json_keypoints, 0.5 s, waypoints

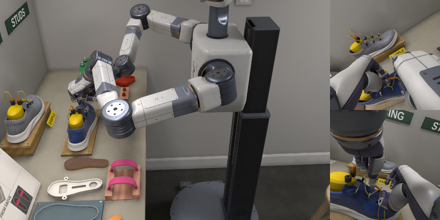R 583 -66 128, 40 39 -83, 91 -17 37, 8, tips 17 31 106, 18 64 108, 6 44 74, -10 40 66, -21 39 59. L 591 -30 136, 0 -10 -99, -100 -5 0, 0, tips 15 -39 125, 17 -54 126, 7 -43 68, -10 -41 61, -21 -40 55. Base. Camera 272 1180 870, -2 -84 -54, -100 3 -1
{"right": {"points": [534.8, -112.9, 227.3, 570.5, -63.3, 123.0, 596.0, -68.0, 133.3], "thumb": [17.5, 30.8, 106.3], "index": [17.7, 63.6, 107.7], "middle": [6.4, 43.5, 73.8], "ring": [-9.8, 39.9, 66.0], "little": [-21.3, 39.1, 59.4]}, "left": {"points": [590.8, -17.6, 255.8, 581.2, -30.4, 136.5, 601.2, -29.4, 136.4], "thumb": [15.0, -38.7, 124.9], "index": [16.7, -53.6, 125.9], "middle": [6.6, -43.3, 68.5], "ring": [-10.0, -40.9, 60.8], "little": [-21.1, -40.4, 54.9]}, "base": [0.0, 0.0, 0.000]}

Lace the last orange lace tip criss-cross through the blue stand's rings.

{"right": {"points": [548.1, -117.7, 194.6, 584.6, -42.5, 107.4, 610.0, -48.9, 117.0], "thumb": [17.6, 30.6, 105.6], "index": [17.6, 63.3, 107.5], "middle": [6.3, 43.2, 73.3], "ring": [-9.9, 39.8, 65.9], "little": [-21.0, 39.0, 59.4]}, "left": {"points": [591.4, -18.1, 255.9, 581.8, -30.8, 136.6, 601.9, -29.9, 136.5], "thumb": [16.0, -43.2, 123.3], "index": [17.5, -48.2, 124.2], "middle": [6.6, -43.3, 68.4], "ring": [-10.2, -41.1, 61.5], "little": [-20.7, -40.4, 54.9]}}
